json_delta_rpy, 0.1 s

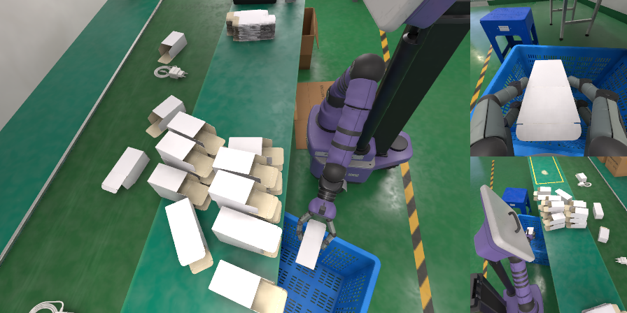R 146 641 509, 19 82 -54, 97 -23 0, 59, tips 18 -38 146, 18 37 147, -18 37 146, -18 -38 146. Camera 252 905 1453, 20 -51 -84, -97 -19 -12

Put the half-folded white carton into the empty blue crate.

{"arm": {"position": {"x": 0.9, "y": 1.1, "z": -3.3}, "rotation": {"roll": -0.3, "pitch": 0.0, "yaw": 0.0}, "grip": 0.35}}
